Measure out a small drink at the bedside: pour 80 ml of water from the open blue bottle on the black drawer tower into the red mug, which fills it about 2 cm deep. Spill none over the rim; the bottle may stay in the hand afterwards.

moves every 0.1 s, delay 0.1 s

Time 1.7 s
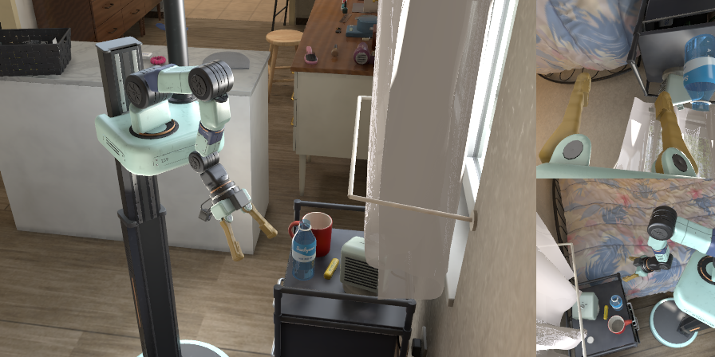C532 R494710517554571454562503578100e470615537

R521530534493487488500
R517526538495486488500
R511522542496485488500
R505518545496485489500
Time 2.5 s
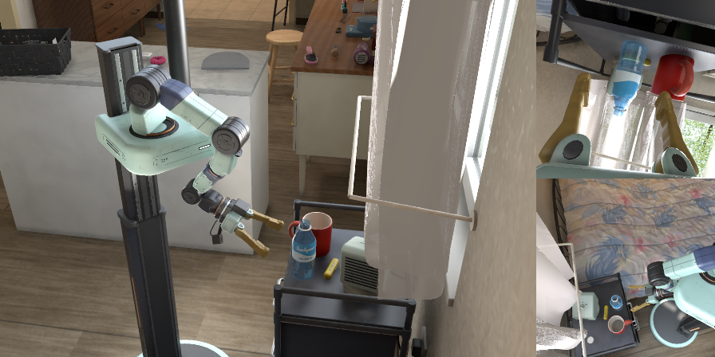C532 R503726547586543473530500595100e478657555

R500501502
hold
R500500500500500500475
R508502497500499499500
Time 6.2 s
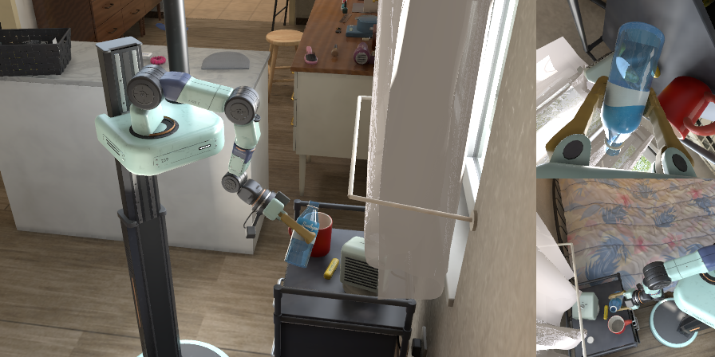C532 R525722544578553467492561579051e485640563

R500499502486497509500
R499499502485496510500
R499500502485496510500
R500500501487497509500
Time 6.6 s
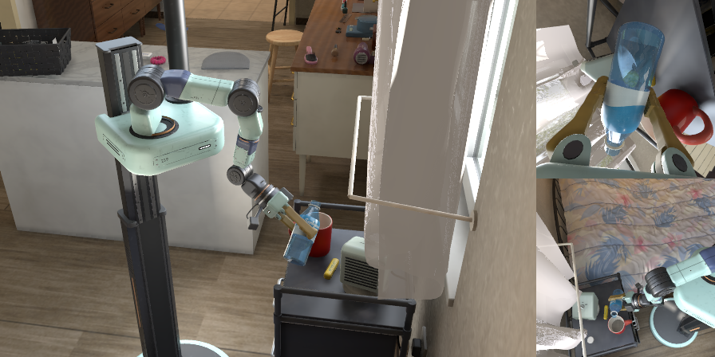C532 R525722545572556459478575563051e485638569

R500500501488497508500
R499499501490497506500
R499499501493498504500
R499500500495499503500
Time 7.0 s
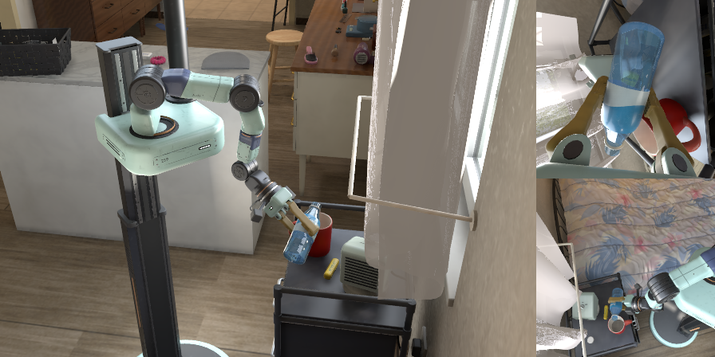C532 R525722545569556454469580551051e485638572

hold
hold
hold
R500499500495500502500
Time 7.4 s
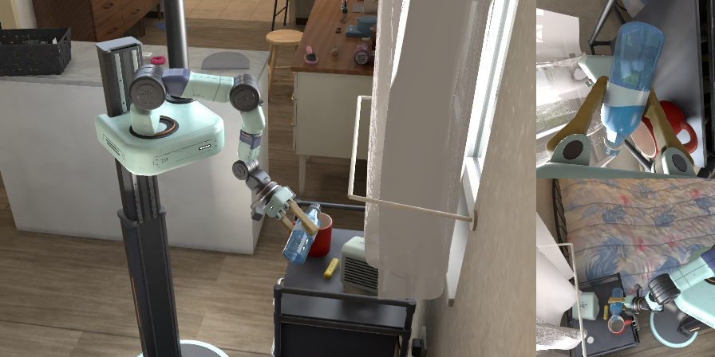C532 R524722545568556452467581548051e485638573

R499499499490500505500
R499499499488500506500
R499499499487500505500
R499498499487500506500
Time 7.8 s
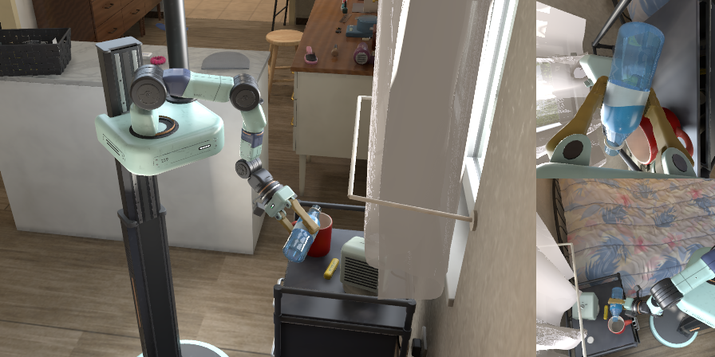C532 R524722545564552443461585534051e485640578

R499497499488500506500
R499496500489500505500
R499495500491500503500
R500496500494500502500
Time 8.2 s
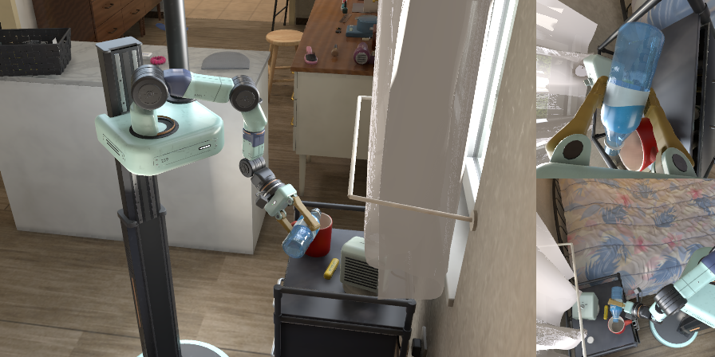C532 R524720545560547435454587520051e484642582

R500497500497500502500
R500498500498500501500
R500498500498500501500
R500498500498500501500
